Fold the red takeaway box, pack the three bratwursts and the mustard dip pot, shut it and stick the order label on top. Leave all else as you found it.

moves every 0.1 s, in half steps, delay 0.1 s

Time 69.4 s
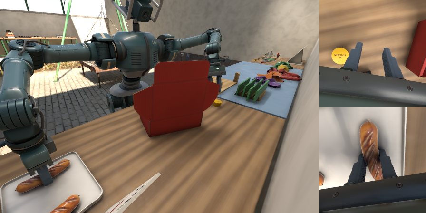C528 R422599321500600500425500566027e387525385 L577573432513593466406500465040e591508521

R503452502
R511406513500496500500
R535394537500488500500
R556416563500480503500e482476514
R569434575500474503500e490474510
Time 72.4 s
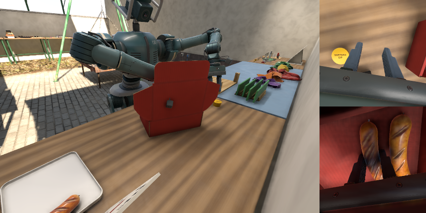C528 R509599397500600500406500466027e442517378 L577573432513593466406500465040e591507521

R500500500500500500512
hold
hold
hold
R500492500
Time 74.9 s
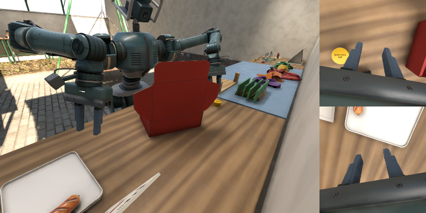C528 R452567331488596476404496529042e393511384 L577573432513593466406500465040e591508521

R485556388476544510500e574510472
R486556386476544510500e590516471
R489552393477542508500
R490550401478538506500
R493536431484526505500
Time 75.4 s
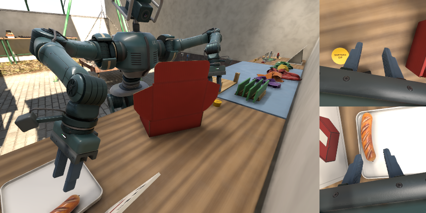C528 R447581303469589467423498564042e412516377 L577573432513593466406500465040e591508521

R501516468
R503502492
R503500500498500499500
hold
R486518492
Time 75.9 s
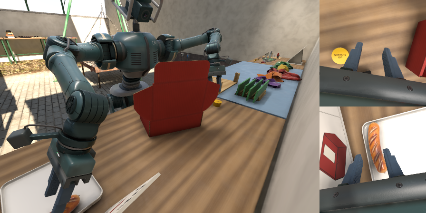C528 R447584296465587465429500570042e422521376 L577573432513593466406500465040e591508521

R466540483499502502500
R463552483
R482546494
R493534503
R495524506
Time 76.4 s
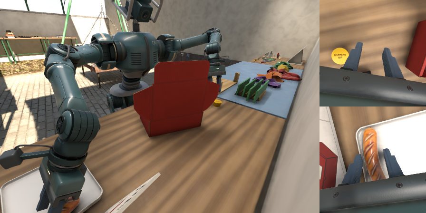C528 R441594294464586465429500571042e422526375 L577573432513593466406500465040e591508521

R495522506
R496522505
R496518505
R497512500500500500496
hold
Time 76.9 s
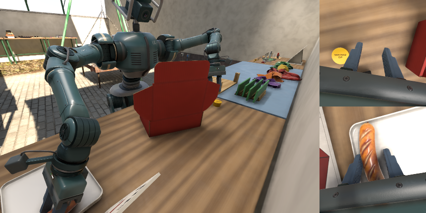C528 R440598295465586464429501571042e421528375 L577573432513593466406500465040e591508521

hold
R498506499503500500496
hold
R497506500502502501496
hold
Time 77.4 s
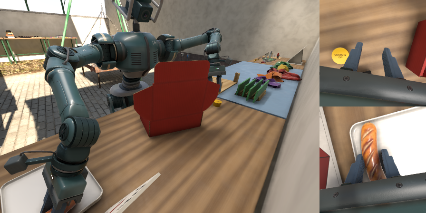C528 R440598295465587464429501571031e421528375 L577573432513593466406500465040e591508521

R496506502502500501496
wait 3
R496506502502500501496
hold
hold
R498456506
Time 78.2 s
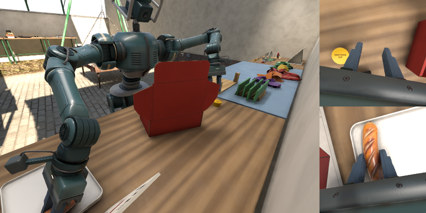C528 R440598295465586464429501571028e420528375 L577573432513593466406500465040e591508521

R501412518502498501500
R511400545498492499506
R518424575500488500500
R520440591501484498500
R523444601501482498500
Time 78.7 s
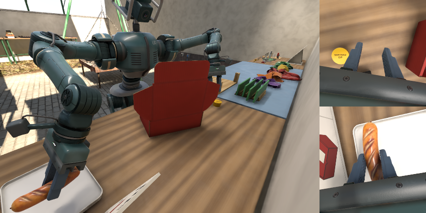C528 R442581304467586462426501567028e409517378 L577573432513593466406500465040e591508521

R526444608501482498500
R526446608501482498500
R526448608501482498500
R526448608500480500500
R533454608500480500500
